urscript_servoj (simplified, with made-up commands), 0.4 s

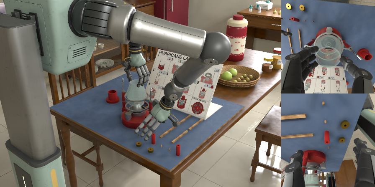R joints 70 61 -119 112 -31 -5 -50, 360 -207 103, 0 44 -90, -100 1 1, 126, tips 0 -76 145, 23 74 147, 0 74 147, -23 101 131. L joints 97 6 -116 96 -64 4 89, 469 -13 241, 0 0 -100, 1 100 0, 61, tips 0 39 145, 23 -33 147, 0 -39 147, -23 -33 147. Torso joints 890. Base. Camera -574 -951 863, 68 59 -44, 65 -76 -3
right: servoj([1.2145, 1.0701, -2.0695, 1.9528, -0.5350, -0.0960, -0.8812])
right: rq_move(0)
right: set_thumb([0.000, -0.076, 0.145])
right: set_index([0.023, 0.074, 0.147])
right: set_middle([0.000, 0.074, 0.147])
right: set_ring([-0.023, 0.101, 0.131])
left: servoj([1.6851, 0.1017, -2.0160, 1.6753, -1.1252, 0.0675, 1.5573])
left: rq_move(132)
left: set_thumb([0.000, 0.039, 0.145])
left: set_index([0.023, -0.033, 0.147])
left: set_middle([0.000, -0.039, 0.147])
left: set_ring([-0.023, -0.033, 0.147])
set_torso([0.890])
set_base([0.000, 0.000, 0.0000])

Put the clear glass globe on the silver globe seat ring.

right: servoj([1.2149, 1.0689, -2.0693, 1.9532, -0.5358, -0.0965, -0.8799])
right: set_thumb([0.000, -0.075, 0.145])
right: set_middle([0.000, 0.073, 0.147])
right: set_ring([-0.023, 0.103, 0.129])
left: servoj([1.6740, 0.1031, -2.0235, 1.6725, -1.1161, 0.0539, 1.5518])
left: rq_move(162)
left: set_thumb([0.000, 0.031, 0.144])
left: set_index([0.023, -0.030, 0.146])
left: set_middle([0.000, -0.030, 0.146])
left: set_ring([-0.023, -0.031, 0.146])
set_base([0.000, 0.000, 0.0003])
